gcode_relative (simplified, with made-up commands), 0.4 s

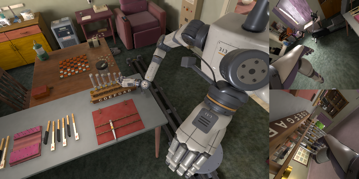R 281 -655 960, -16 -99 -2, 99 -16 2, 13, tips 15 34 124, 24 61 125, 7 62 125, -10 43 56, -22 42 51. L 572 88 1416, 0 0 -100, -100 0 0, 96, tips 15 12 123, 21 -106 124, 4 -106 125, -13 -107 122, -28 -104 102. Base. Camera 748 147 1816, -40 -55 -74, -74 67 -10

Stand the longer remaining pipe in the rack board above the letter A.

T1 G91 G1 X0.0 Y0.0 Z-0.5 A0.0 B0.0 C0.0 S20.5
T1 M100 (thumb) -1.4 -11.9 2.6
T1 M100 (index) 0.7 8.0 1.5
T1 M100 (middle) 0.4 7.5 1.7
